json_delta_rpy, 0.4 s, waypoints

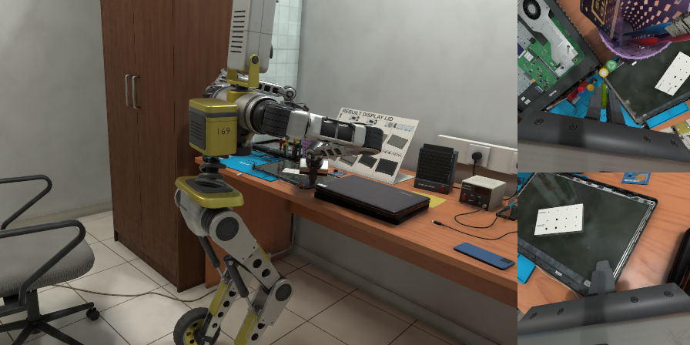R 407 46 772, 38 51 -78, 79 -61 -2, 0. L 494 372 884, 6 2 -100, -60 -80 -5, 10. Base. Camera -671 -1324 1320, 49 82 -29, 86 -50 4

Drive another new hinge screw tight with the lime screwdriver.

{"right": {"position": {"x": -0.8, "y": 0.2, "z": -2.0}, "rotation": {"roll": -0.1, "pitch": 0.2, "yaw": 0.1}}, "left": {"position": {"x": -0.1, "y": 0.0, "z": 0.1}, "rotation": {"roll": 0.0, "pitch": 0.0, "yaw": -0.2}, "grip": 0.00}, "base": {"forward": -0.1, "left": 0.0, "turn_left": 0.0}}
